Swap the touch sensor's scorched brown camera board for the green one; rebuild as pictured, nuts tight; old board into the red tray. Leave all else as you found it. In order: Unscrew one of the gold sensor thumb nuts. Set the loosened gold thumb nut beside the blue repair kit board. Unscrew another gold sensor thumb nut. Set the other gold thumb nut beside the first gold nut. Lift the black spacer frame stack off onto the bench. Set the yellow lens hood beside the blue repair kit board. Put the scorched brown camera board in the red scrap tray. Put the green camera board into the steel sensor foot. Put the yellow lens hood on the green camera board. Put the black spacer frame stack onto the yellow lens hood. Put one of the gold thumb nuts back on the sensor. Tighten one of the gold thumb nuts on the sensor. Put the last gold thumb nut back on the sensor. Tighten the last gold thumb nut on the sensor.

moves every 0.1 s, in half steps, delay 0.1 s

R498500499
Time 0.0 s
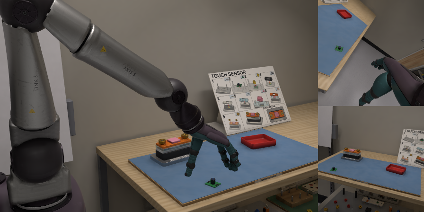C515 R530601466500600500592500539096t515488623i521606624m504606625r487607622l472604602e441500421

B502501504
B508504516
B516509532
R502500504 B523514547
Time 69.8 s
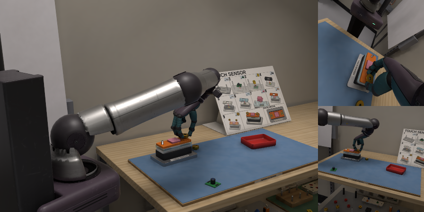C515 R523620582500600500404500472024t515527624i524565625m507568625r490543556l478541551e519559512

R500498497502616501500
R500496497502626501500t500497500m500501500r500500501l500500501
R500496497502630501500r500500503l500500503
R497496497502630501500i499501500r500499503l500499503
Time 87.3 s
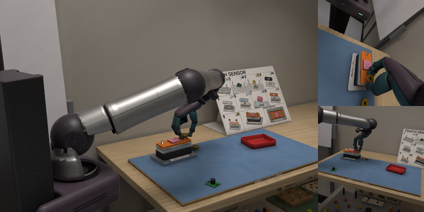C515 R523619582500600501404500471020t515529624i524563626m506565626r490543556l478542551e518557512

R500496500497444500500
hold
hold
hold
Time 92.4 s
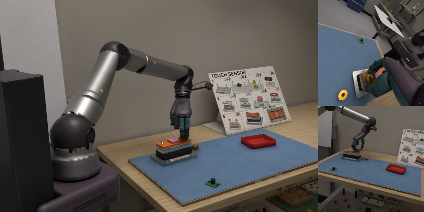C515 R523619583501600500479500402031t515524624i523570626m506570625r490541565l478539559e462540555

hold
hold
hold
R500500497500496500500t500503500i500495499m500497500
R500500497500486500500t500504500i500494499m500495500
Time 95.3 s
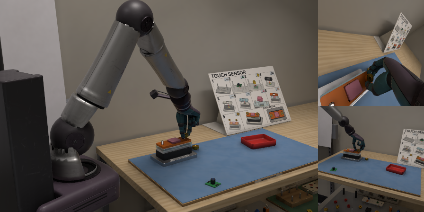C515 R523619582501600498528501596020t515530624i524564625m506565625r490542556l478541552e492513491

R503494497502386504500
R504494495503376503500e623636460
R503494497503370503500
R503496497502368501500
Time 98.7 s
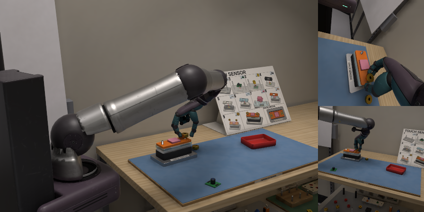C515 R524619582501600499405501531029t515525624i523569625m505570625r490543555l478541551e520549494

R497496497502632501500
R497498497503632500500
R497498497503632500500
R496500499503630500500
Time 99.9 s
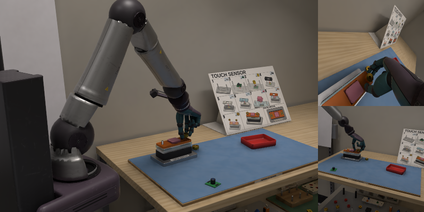C515 R523620582499600499560501580031t515524624i524570625m506570625r490540564l479539558e471506508

R500494500501562498500r500500501l500500501e400500578
R500496500501572498500e400510578
R500494500500584497500
R501496498500596497500
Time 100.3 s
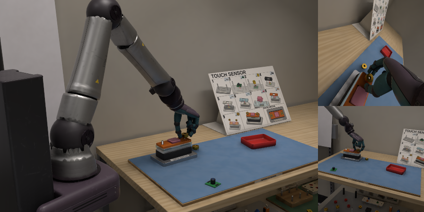C515 R523619582499600500583501556031t515524624i524570625m506570625r490540566l478539559e459506518

R500494500500608497500
R500496500500620497500e444552586
R500496500498628499500
R498498499498630499500
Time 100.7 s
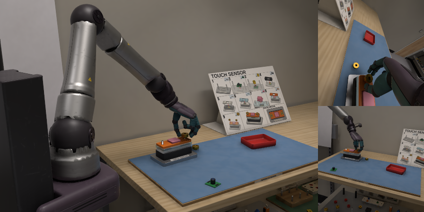C515 R523619582499600500600501498031t515524624i524570625m506570625r490540566l478539559e445512532

R498500499498630499500
R497500500499630502500
R498500499499630502500
R498500499500630503500
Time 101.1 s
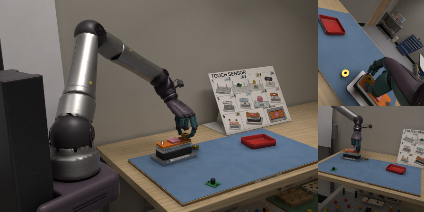C515 R523619582501600500570500429031t515524624i524570625m506570625r490540566l478539559e445524546

R498502496499630502500
R500502497499624502500
R500500497499604502500
R500498497500580503500
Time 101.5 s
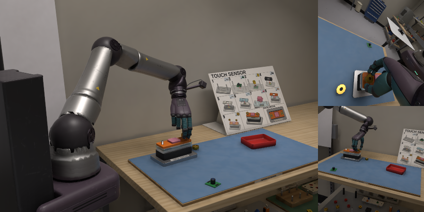C515 R523619582501600500493500400031t515524624i524570625m506570625r490540566l478539559e461540555

R498498496500546503500
hold
R500500497502506501500
hold
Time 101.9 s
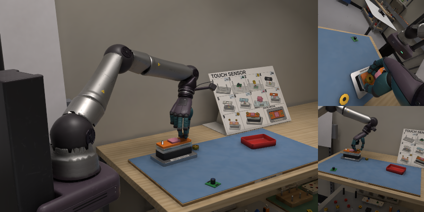C515 R523619582500600499467499406031t515524624i524570625m506570625r490540566l478539559e465543555

hold
R500498497500494500500t500501500i500498500m500498500
R500498497500486500500t500509500i500496500m500495500
R498498499500466500500i500496500m500495500
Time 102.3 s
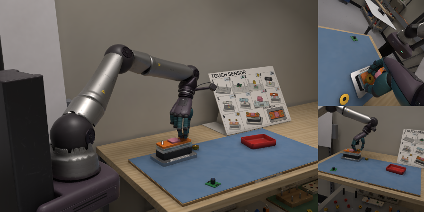C515 R523619582500600500468500405030t515524624i524569625m506569625r490540566l478539559e465543555

R498500499500444500500t500504500i500496500m500495500
R498500496500414500500t500498500i500496500m500499500e430464496
R498498496500390500500i500495500
R498498496500374500500t500508498i500498499m500496498
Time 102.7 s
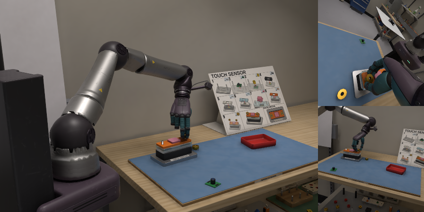C515 R523619582500600500495500400023t516527625i524566625m506565626r490540566l478539559e459539555

R500496497501368498500t501517496i499495498m500493497r500500497l501501498
R500498497501366498500t501522493i498492497m499490496
R500496497500366497500t500520494r500500497l501501497
R498496496500366497500r500500497l501500498
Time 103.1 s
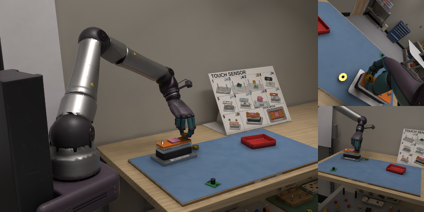C515 R523619582499600500565501424020t517529624i523564625m506565625r490540564l479539558e445526548

R500496494500368497500l500500498
R500498494500368500500r500500497l500500498
R500498494500370500500r500500497l500500498
R500498494501388498500
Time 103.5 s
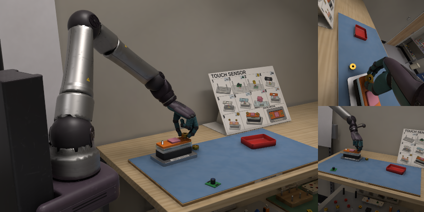C515 R523619582499600499600501493020t517529624i523564625m505564625r490540561l479540555e443514534

R500496494501408498500t498519494r500501497l500501498
R500498494503422500500
R500498494503430500500e593482421
R502498494503434500500r500501499l500501498e597492419
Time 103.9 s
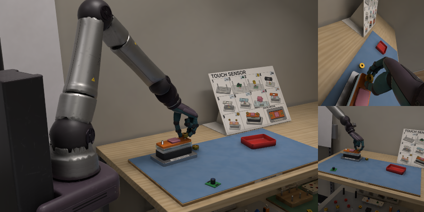C515 R523619582500600499583501555020t516529624i523564625m505564625r490541557l478541553e459506517

R502498494500438500500
R502498494500440500500e607510413
R502498494502440501500t498518494r500502499e609518411
R502498494502434501500
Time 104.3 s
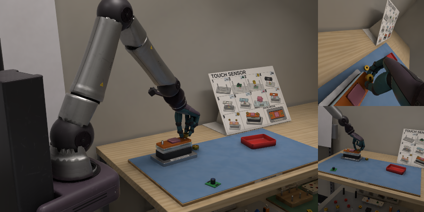C515 R523619582500600499561501579020t516530624i523564625m505565625r490541557l478541551e472506507

R502498494502424501500e629554397
R504498495502414501500
R504496495503398503500
R504496495503384503500e638624423
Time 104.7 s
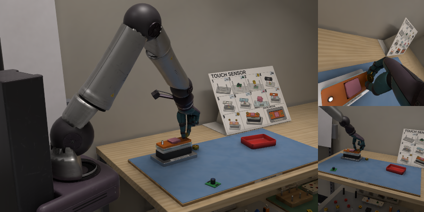C515 R523619582501600498515502599020t515530624i523564625m505565625r490543556l478542551e498517487

R505494497503374503500
R505496497503370503500
R505496497502368501500
R504496498502368501500
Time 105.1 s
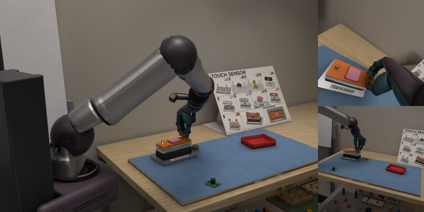C515 R523619582501600500445501583020t515530624i523564625m505565625r490543556l478542551e516539484

R503496500499366502500
R501498498499368502500i499491497m501489495r499500500
R501498498499368502500
R501498498499368502500
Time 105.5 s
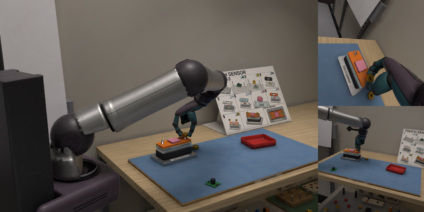C515 R523619582501600500402501519020t514530624i523564625m506566625r490543556l478542551e520552502

R500498500499384502500
R498498499497408500500
R500494497497442500500
R500492497498470499500
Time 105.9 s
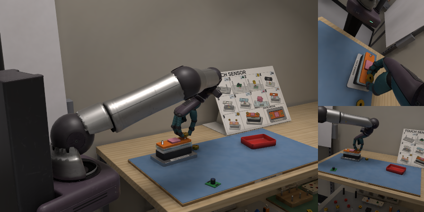C515 R523619582500600501410500456020t513530624i524563625m507566625r490543556l478542551e516556517

R500492497t503518495i499493498m499488496
hold
hold
hold
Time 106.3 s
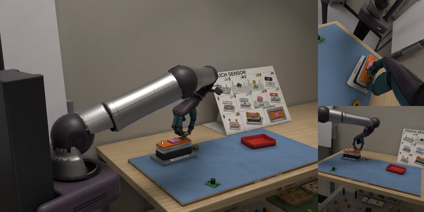C515 R523618582500600500414500449020t514530624i524563625m506565625r490543556l478542551e515556518

hold
R498486499e500504503
R501474498500504500500
R513472497500520500500t503518494
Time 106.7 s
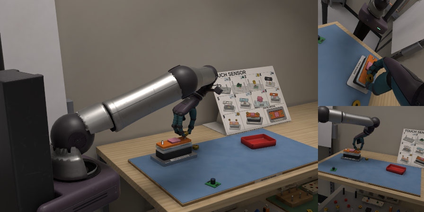C515 R523616582500600500414500449020t514530624i524563625m506565625r490543556l478542551e515556518

R528480495500542500500
R546496495500570500500
R560512493500594500500
R570532494502610501500
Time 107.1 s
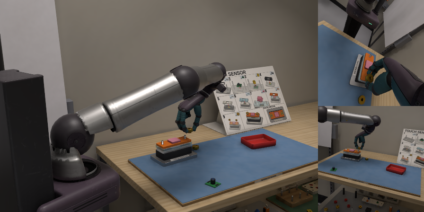C515 R530615582501600499402500482020t515530624i524564625m506565625r490543556l478542551e518556513

R573550494502614501500e534518416
R566570493502604501500e531524419
R555582494502586501500e525528432
R535582496501558498500e519528456
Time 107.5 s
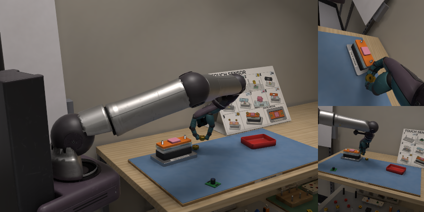C515 R541624581500600499407500538020t515530624i524564625m506565625r490543556l478542551e522558502

R518570497501532498500t503519494
R506552500
R501534498
R498516499
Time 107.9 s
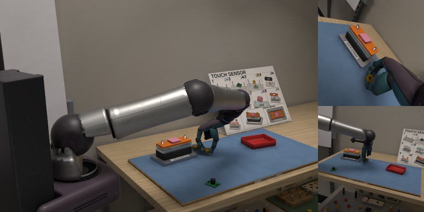C515 R545636581500600500417500555020t516530624i524564625m506565625r490543556l478542551e524563497

hold
hold
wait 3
R496498502
hold
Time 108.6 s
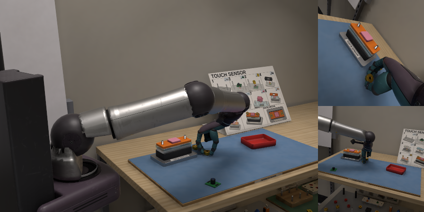C515 R545637581500600500417500555020t516530624i524564625m506565625r490543556l478542551e524563496

hold
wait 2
Rt501510498i499496499m500494498
Rt499500500i500499500m500499500
Rt500498500i500502500m500502500
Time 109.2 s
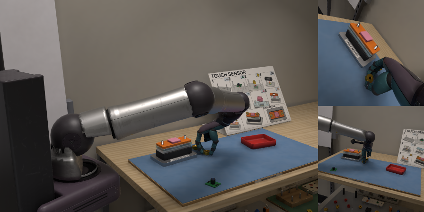C515 R544637581500600500417500555020t516529624i524564625m506565625r490543556l478542551e524563497

Rt500496500i500504500m500504500
Ri500505500m500504500
Ri500503500m500503500
Rt500498500r500499504l500499503
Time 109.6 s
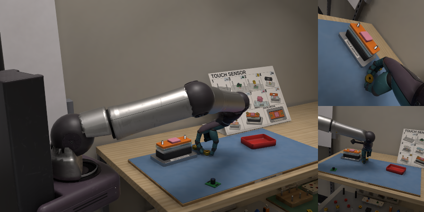C515 R544637581500600500417500555028t516525625i524568625m506569626r490543556l478542551e524563497

Ri500501500
R498492499r500498507l501498506
R498482499l501499504
R498462499500502500500r500501503l500500503
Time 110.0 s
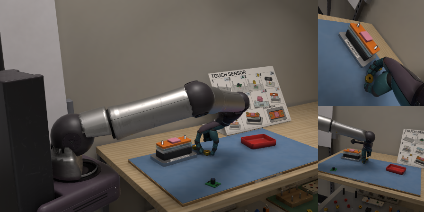C515 R544636581500600500417500555031t515524624i524569625m506570626r490541561l478540555e524563497

R494438498r500500502l500500502
R483416496500506500500r500500502
R462402492500512500500r500499503
R436404486500522500500r500500501l501500501
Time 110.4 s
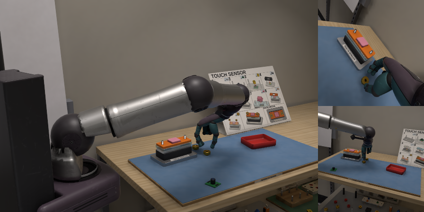C515 R543626581500600500418500557031t515524624i524570625m506570626r490541565l478539558e522555494

R410416482500532500500r500499501l501500501
R395438479500538500500
R389460477500540500500e454414425
R396480478502536501500
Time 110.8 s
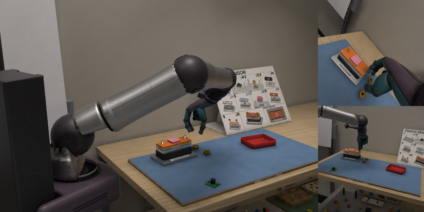C515 R528612578501600500430501571031t515524624i524570625m506570626r490540566l479539559e515538481

R412498481502530501500
R433512486502522501500
R458520491499514502500
R478518495500508500500
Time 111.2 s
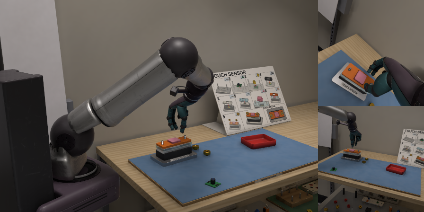C515 R514612576500600500443500582031t515524624i524570625m506570626r490540566l479539559e510530475

hold
hold
hold
hold
